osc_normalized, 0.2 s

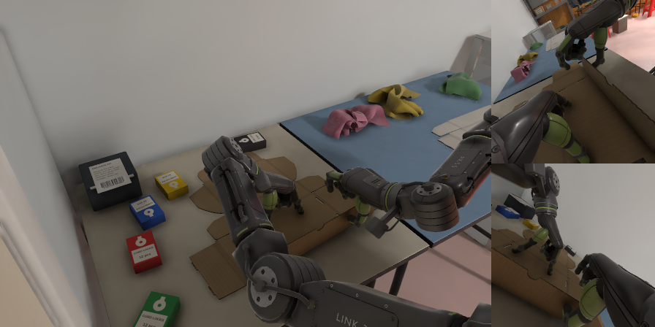R 483 13 62, 48 1 -88, 88 0 48, 39, tips 13 8 114, 15 81 113, 6 44 74, -10 41 66, -21 39 59. L 551 108 13, -22 -2 -98, -2 100 -2, 70, tips 14 13 122, 13 -100 125, 7 -44 64, -10 -42 57, -22 -41 52. Base. Camera 70 495 616, 69 -42 -59, -54 -84 -3

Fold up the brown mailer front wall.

[-0.111, -0.149, 0.002, 0.000, 0.050, 0.041, 0.05, 0.018, -0.001, 0.025, -0.001, 0.014, 0.030, 0.000, 0.000, 0.000, 0.000, 0.000, 0.000, 0.000, 0.000, 0.000, 0.000, 0.000, 0.000, 0.000, 0.000, 0.000, -0.15, 0.001, 0.015, -0.001, 0.000, -0.017, -0.006, 0.000, 0.007, 0.019, 0.001, 0.006, 0.013, 0.004, 0.006, 0.017, 0.000, 0.000, 0.000]
